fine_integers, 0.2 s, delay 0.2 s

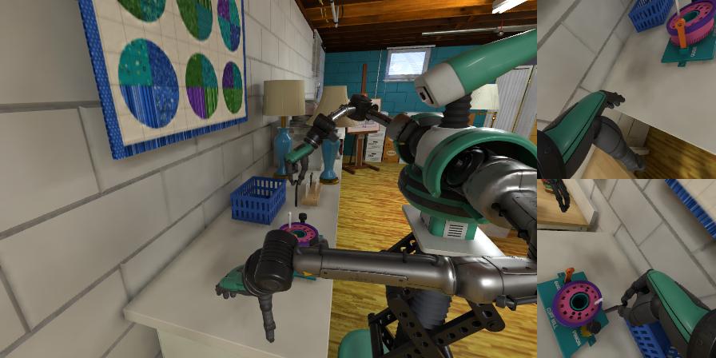R 448 -1 249, 1 0 -100, 86 51 1, 1, tips 15 35 124, 17 57 126, 7 45 63, -10 43 56, -22 41 51. L 445 456 136, 0 1 -100, -77 63 1, 96, tips 15 17 120, 21 -111 122, 4 -112 123, -12 -112 118, -28 -109 99. Base. Camera 303 800 548, 28 -90 -34, -96 -29 -1
44820,-51,24923,15448,27296,102,66,1520,3514,12438,1678,5680,12566,672,4479,6296,-1038,4311,5580,-2181,4147,5110,44524,45559,13572,-13392,28343,160,9600,1457,1713,12045,2076,-11093,12192,358,-11155,12299,-1249,-11197,11848,-2837,-10898,9870,0,0,0

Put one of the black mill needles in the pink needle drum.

45559,8718,22918,13798,28146,293,42,1819,4814,12038,1789,4392,12115,668,4424,6355,-1014,4259,5587,-2122,4099,5152,44512,45550,13611,-13393,28341,146,9600,1467,1741,12036,2073,-11089,12194,409,-11143,12278,-1251,-11182,11853,-2834,-10886,9877,-5,-2,1
